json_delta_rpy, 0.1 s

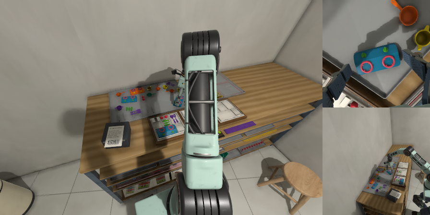R 584 -227 35, 8 10 -99, 78 -62 0, 118. Base. Camera -3 108 603, 67 -23 -70, -33 -94 0

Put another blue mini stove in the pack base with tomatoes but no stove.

{"arm": {"position": {"x": -0.8, "y": 0.6, "z": -2.5}}}
